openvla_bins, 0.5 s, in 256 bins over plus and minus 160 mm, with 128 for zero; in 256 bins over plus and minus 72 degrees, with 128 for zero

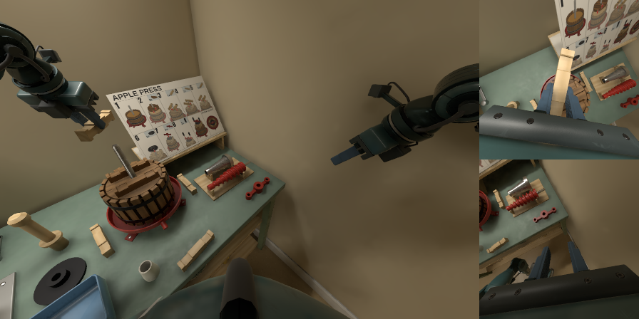R 259 -6 400, -24 40 88, 87 -31 38, 35. L -399 -97 436, -10 41 90, 99 -4 13, 23. Base. Head 0 40. Camera 563, 0 -77 -64

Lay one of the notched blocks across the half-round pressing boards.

128 128 128 128 128 128 80 207 159 102 128 106 107 0 128 128 128 128 128
